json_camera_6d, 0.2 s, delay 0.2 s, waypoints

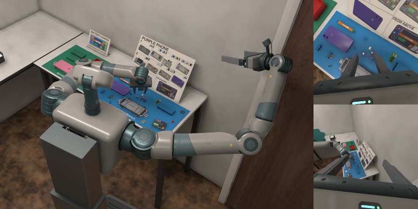R 363 -223 1580, -51 -24 83, 86 -22 46, 128. L -106 -82 2138, -9 33 94, 99 -2 10, 53. Base. Camera 1537, 5 -70 -71
{"right": {"position": [0.363, -0.223, 1.580], "rotation": [-0.074, -0.945, -0.320, 0.856, -0.224, 0.465], "gripper": 0.128}, "left": {"position": [-0.106, -0.082, 2.138], "rotation": [-0.054, -0.942, 0.330, 0.995, -0.022, 0.098], "gripper": 0.053}, "base": [0.000, 0.000, 0.000]}

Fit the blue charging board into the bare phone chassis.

{"right": {"position": [0.362, -0.223, 1.579], "rotation": [-0.076, -0.944, -0.321, 0.856, -0.226, 0.464], "gripper": 0.128}, "left": {"position": [-0.087, -0.067, 2.167], "rotation": [-0.427, -0.873, 0.235, 0.867, -0.322, 0.380], "gripper": 0.053}, "base": [0.000, 0.000, 0.000]}
